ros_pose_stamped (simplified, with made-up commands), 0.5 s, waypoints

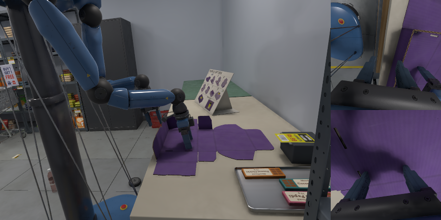R 526 -66 817, 18 -3 -98, 16 99 0, 80. L 367 61 881, 21 -6 -98, 96 -15 21, 49. Base. Camera 460 -880 1222, -4 96 -28, 100 1 -9
right_pose: {position: {x: 0.5263, y: -0.0656, z: 0.8170}, orientation: {x: 0.079, y: 0.993, z: -0.007, w: 0.093}}
right_gripper: {position: 0.0797}
left_pose: {position: {x: 0.3674, y: 0.0607, z: 0.8813}, orientation: {x: 0.758, y: 0.644, z: 0.059, w: 0.092}}
left_gripper: {position: 0.0491}
base: {forward: 0.0000, left: 0.0000, turn_left: 0.000}

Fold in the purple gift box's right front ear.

right_pose: {position: {x: 0.5226, y: -0.0670, z: 0.8037}, orientation: {x: 0.077, y: 0.993, z: -0.007, w: 0.088}}
right_gripper: {position: 0.0800}
left_pose: {position: {x: 0.3618, y: 0.0704, z: 0.8487}, orientation: {x: 0.758, y: 0.641, z: 0.082, w: 0.092}}
left_gripper: {position: 0.0496}
base: {forward: 0.0001, left: 0.0000, turn_left: 0.000}
